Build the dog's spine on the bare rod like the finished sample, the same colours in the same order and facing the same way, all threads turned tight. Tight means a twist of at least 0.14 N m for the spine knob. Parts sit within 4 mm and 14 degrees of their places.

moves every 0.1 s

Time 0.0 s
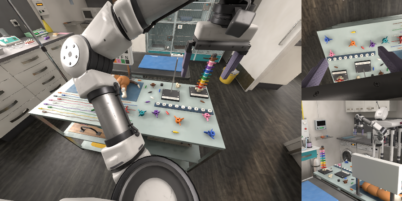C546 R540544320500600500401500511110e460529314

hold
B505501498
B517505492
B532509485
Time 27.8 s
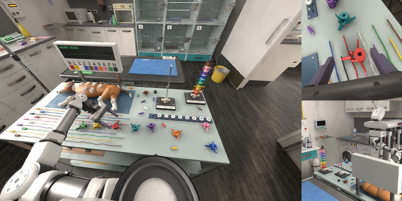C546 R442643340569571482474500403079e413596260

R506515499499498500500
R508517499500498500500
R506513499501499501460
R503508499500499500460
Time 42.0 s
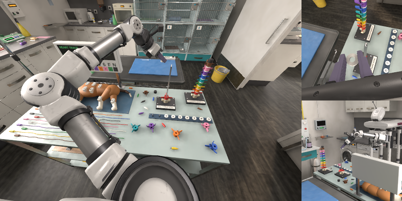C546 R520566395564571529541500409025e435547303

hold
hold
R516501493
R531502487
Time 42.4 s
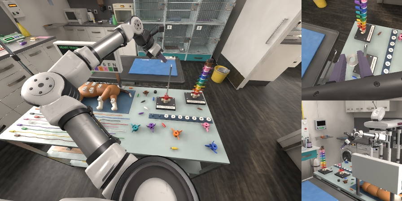C546 R522566394565571529541500409025e435546303

R531503487e505499505
R520503492e502507507
R510506496e500510506
R503510499
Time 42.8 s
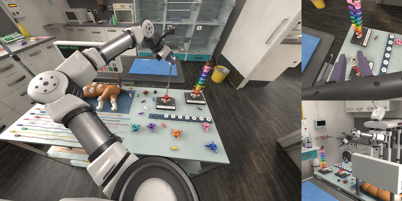C546 R531567390564571529541500409025e436547305

R500515499
R499521500
R499533500
R500543501
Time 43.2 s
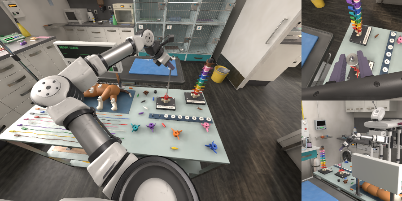C546 R531576390564571529541500409025e434551305

R500549501
R499552501
R499553501
R499553501
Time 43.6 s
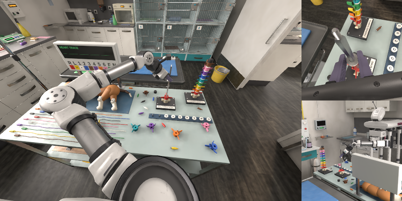C546 R531598390565571529541500409024e432561306

R499553501
R499552501
R499549501
R499544501
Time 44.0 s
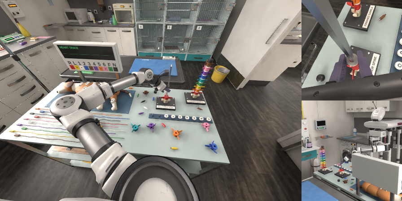C546 R532619390565571529541500409024e431571307

R499533501
R499522501
R499513501
R499508501
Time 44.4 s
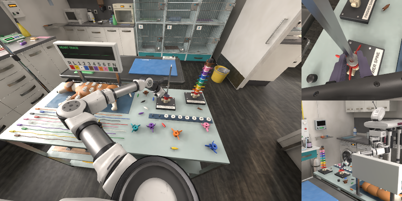C546 R531630390565570529541500409024e431577308

R499504501
hold
hold
R500500500500500500500
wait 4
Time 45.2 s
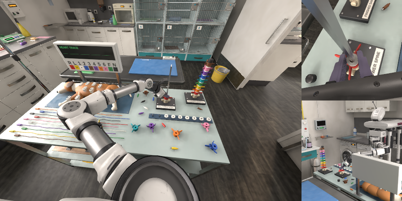C546 R531631390565570529541500409024e431577307

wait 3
R500500500500500500515
R500500501
R499501501
hold
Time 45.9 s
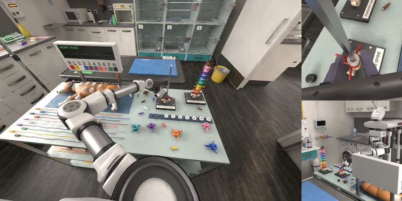C546 R531631390565570529541500409039e431577308

R500500500
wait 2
R499499499
R493493497
R487485493
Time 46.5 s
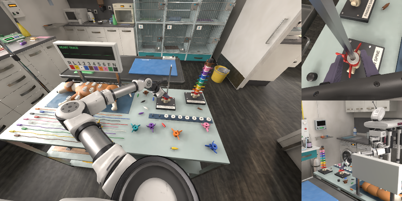C546 R529629389565570529541500409039e430577307

R483481486500503501500
R484483477500508501500
R490491468499515500500
R498501459499522500540
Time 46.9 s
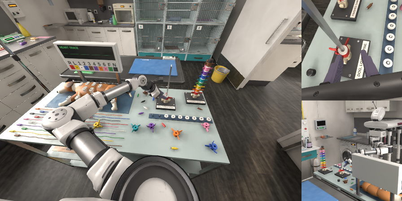C546 R524623378568571519526500404039e425577299

R507511453500527500500
R513518450500530501500
R516521452499528501500
R516521457499524501500
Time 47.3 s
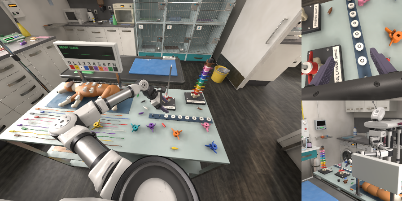C546 R529631358569572491487500401079e424586298

R515516466500519500500
R512509475500515500500
R510502480500517500500
R509499480499522499500
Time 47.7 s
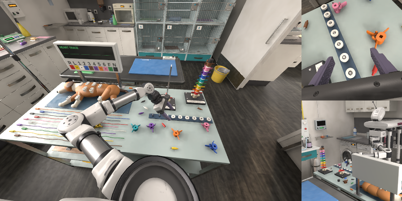C546 R534634347564572474462500408079e427590302

R509498478499527499500
R509499476500529500500
R509501475500530500500
R509504474499530499500
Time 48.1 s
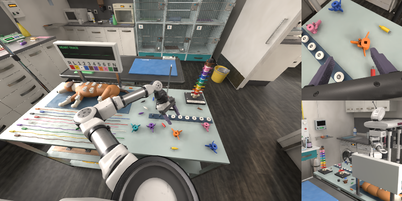C546 R537634337548571449427500431079e435591311

R509509474499528499500
R509514475500525500500
R508518479500517500500e517504514
R506519485500510500500
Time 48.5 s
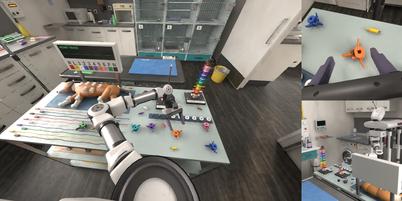C546 R541640327531571436410500457079e444594319

R503512492
hold
hold
hold
R502509496
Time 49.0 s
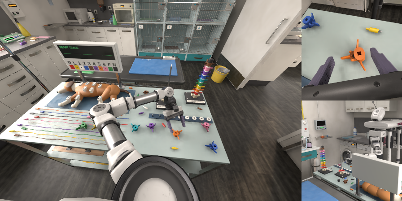C546 R541642326529571436409500459079e445595320

R505516492500501500500
R505517491
R504513494500500500460
R502509497500500500460
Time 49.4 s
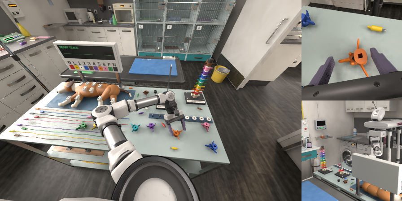C546 R543648323529571435409500460079e446598319

R500504499500500500460
hold
R500500500
R500500500500500500460
